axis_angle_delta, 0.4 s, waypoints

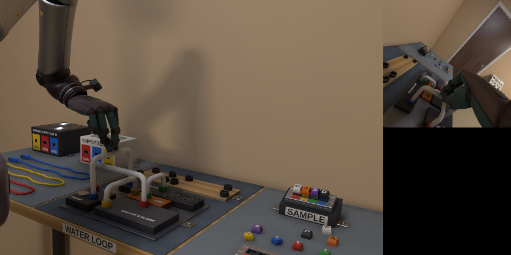R 435 190 132, 10 -34 -94, 26 -90 35, 0, tips 15 42 124, 24 50 126, 6 50 125, -10 41 63, -21 39 57. Camera 20 -558 328, 65 74 -17, 75 -66 4

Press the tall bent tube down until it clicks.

position: -0.1 -0.1 -1.5; rotation: 0.83 0.54 0.11 0.1; thumb: 0.1 0.7 -0.2; index: -0.1 -0.5 -0.1; middle: 0.0 -0.2 0.0; ring: 0.0 0.1 -0.3; little: 0.0 0.1 -0.1
